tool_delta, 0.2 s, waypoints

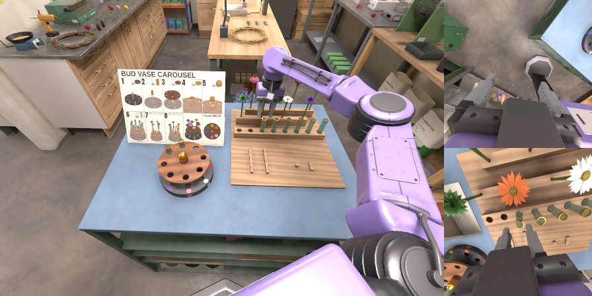R 171 494 604, -1 100 0, 100 1 -4, 34. L -543 192 48, 0 100 0, 92 0 38, 94. Base. Head -23 50. Camera 635, 0 76 65, 100 0 0

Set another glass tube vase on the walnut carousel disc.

R502506507500500500500 L500499500
